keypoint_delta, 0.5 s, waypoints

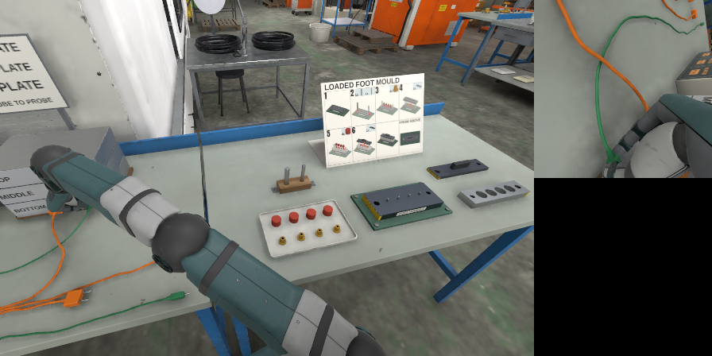R -530 532 469, 11 84 53, -92 29 -28, 3, tips 15 34 125, 16 58 126, 7 45 63. Base. Head -15 42. Camera 575, 0 67 74, 100 0 0

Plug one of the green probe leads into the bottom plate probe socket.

R499475480527492507477508493t500482499i499519499m500499507 B500500501 E501499
